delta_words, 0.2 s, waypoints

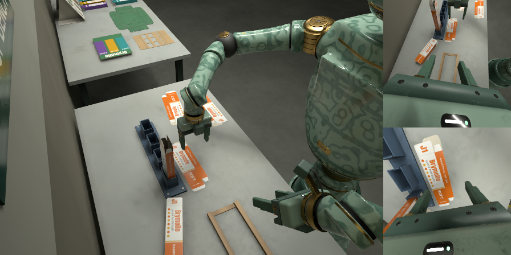R -3 743 714, 0 100 2, 91 -1 41, 83. L 165 559 355, -44 66 61, 89 21 40, 55. Base. Camera 847, -1 68 73, 100 2 0

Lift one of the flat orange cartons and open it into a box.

R left 2 down 2 near 1 tipaway 0 B500500500
